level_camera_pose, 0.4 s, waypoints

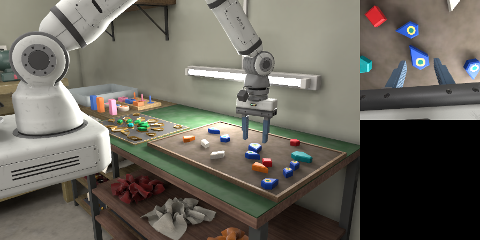R 223 301 862, 0 100 0, -82 0 57, 51. Base. Camera 355, -1 27 96, 100 3 0
R556575465500600500418500557051 B500500500

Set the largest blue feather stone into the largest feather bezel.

R556581466500600500418500557051
